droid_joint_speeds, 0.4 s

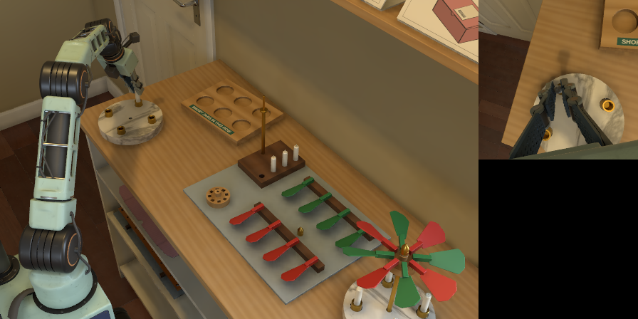R joints -47 38 8 70 -18 51 32, 492 522 955, 35 21 -91, 49 -87 -1, 12. Torso joints 242. Base. Camera -91 -937 2019, 41 62 -67, 83 -56 -2

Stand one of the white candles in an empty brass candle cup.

[0.00, 0.00, 0.00, 0.00, 0.00, 0.01, 0.00, 0.80, 0.000, 0.000, 0.000, 0.000]
